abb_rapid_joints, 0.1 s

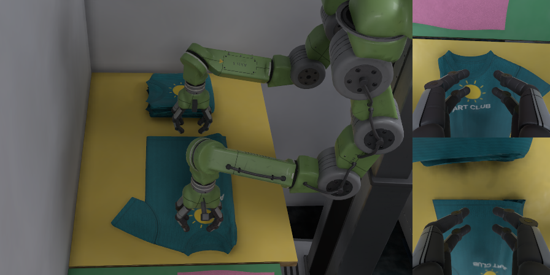R joints -1 -21 31 88 140 119 -44, 398 -189 76, 3 0 -100, -100 -9 -3, 41, tips 18 -29 147, 18 29 146, -18 29 146, -18 -29 147. L joints -4 -25 28 96 139 120 -32, 368 178 77, 3 0 -100, 100 9 3, 43, tips 18 29 146, 18 -29 147, -18 -29 146, -18 29 146. Torso joints 829. Base. Camera 406 1102 1293, -3 -71 -70, -100 -1 6
T_ROB_R: MoveAbsJ [-1.5,-21.4,31.3,88.3,139.5,119.4,-44.0], vmax, fine, tool0;
T_ROB_R: g_MoveTo 41.3;
T_ROB_R: Set_thumb [18.3,-28.6,146.8];
T_ROB_R: Set_index [18.4,28.7,146.4];
T_ROB_R: Set_middle [-18.4,28.8,146.4];
T_ROB_R: Set_ring [-18.4,-28.9,146.6];
T_ROB_L: MoveAbsJ [-4.1,-25.3,28.2,95.9,139.0,119.8,-31.6], vmax, fine, tool0;
T_ROB_L: g_MoveTo 42.6;
T_ROB_L: Set_thumb [18.1,29.3,146.4];
T_ROB_L: Set_index [18.4,-29.2,146.5];
T_ROB_L: Set_middle [-18.4,-29.0,146.4];
T_ROB_L: Set_ring [-18.4,29.2,146.4];
Set_torso [828.8];
Set_base [0.0,0.0,0.0];

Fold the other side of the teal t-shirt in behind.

T_ROB_R: MoveAbsJ [-1.7,-15.2,29.3,82.5,140.6,117.5,-42.7], vmax, fine, tool0;
T_ROB_R: g_MoveTo 41.4;
T_ROB_R: Set_thumb [18.3,-28.7,146.8];
T_ROB_R: Set_index [18.4,28.8,146.3];
T_ROB_R: Set_middle [-18.4,28.9,146.4];
T_ROB_R: Set_ring [-18.4,-29.5,146.5];
T_ROB_L: MoveAbsJ [-3.3,-19.4,26.7,89.9,139.9,118.5,-31.8], vmax, fine, tool0;
T_ROB_L: g_MoveTo 42.7;
T_ROB_L: Set_thumb [18.1,29.4,146.4];
T_ROB_L: Set_index [18.4,-29.3,146.4];
T_ROB_L: Set_middle [-18.4,-29.1,146.3];
T_ROB_L: Set_ring [-18.4,29.3,146.4];
Set_base [0.1,0.0,0.0];
